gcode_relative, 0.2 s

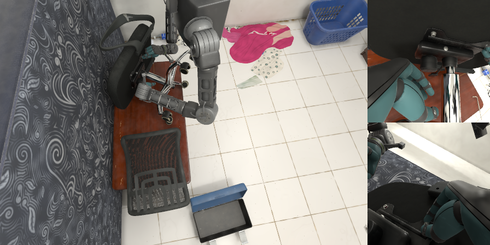R 282 -104 685, 99 8 -13, 11 28 95, 0, tips 15 37 124, 16 57 125, 7 45 63, -10 43 56. L 287 93 667, -69 -38 -62, -73 42 55, 22, tips 15 -29 124, 21 -66 126, 4 -66 125, -12 -66 122. Base. Camera 322 794 1839, -12 -32 -94, -95 32 1

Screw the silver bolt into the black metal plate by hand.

T1 G91 G1 X-0.2 Y0.3 Z-0.8 A9.4 B-7.5 C0.3 S0.0
